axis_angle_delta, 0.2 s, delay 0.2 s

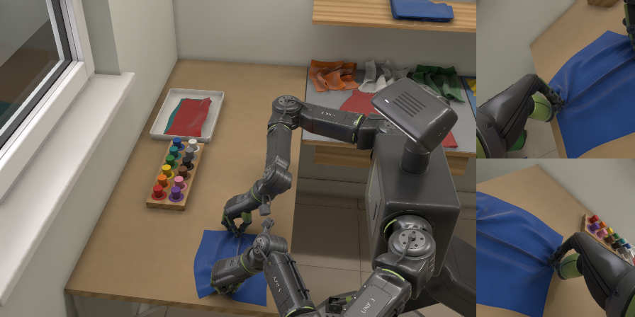R 458 -14 20, 0 5 -100, 100 -5 -1, 0, tips 13 44 121, 23 44 124, 6 57 123, -10 43 56, -22 42 51. L 456 189 20, -1 -3 -100, -100 6 0, 0, tips 13 -39 123, 25 -44 124, 5 -52 122, -11 -43 56, -22 -42 51. Base. Camera 319 1056 1141, 10 -78 -62, -99 -12 -1

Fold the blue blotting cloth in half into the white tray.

right position: 0.0 0.0 2.2; rotation: -0.71 -0.70 0.01 0.9; thumb: 0.5 1.7 -0.8; index: -0.4 -1.0 -0.5; middle: -0.1 -0.8 -0.3; ring: 0.0 0.0 0.0; little: 0.1 -0.1 0.1
left position: 0.0 0.0 2.3; thumb: 0.5 -2.3 -1.0; index: -0.6 1.0 -0.5; middle: 0.0 0.7 -0.3; ring: 0.0 0.0 0.0; little: 0.1 0.1 0.0
base: 0.0 0.0 0.0
